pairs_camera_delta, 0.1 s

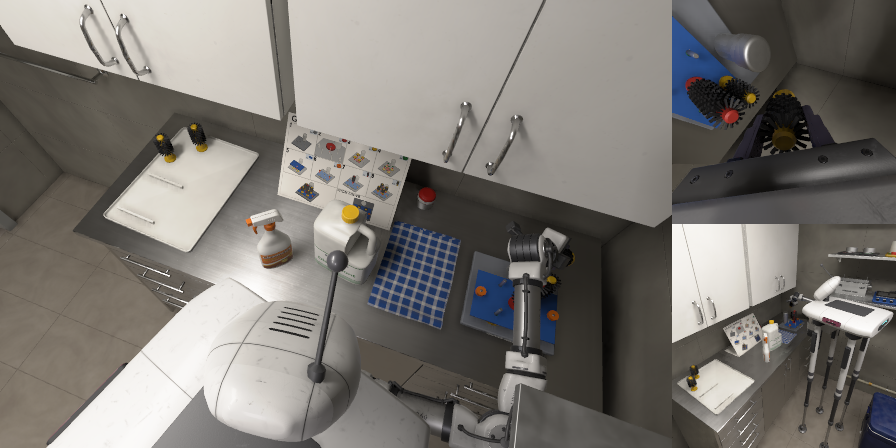R 551 79 951, 69 11 72, 41 -88 -25, 50. Base. Camera 1124, 3 -53 -85

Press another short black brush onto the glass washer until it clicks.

position x=+22 y=+42 z=-15 rotation rx=-3.0 ry=-7.6 rz=+5.8 grip=-10 | base forward=+0 left=+0 turn_left=+0.0
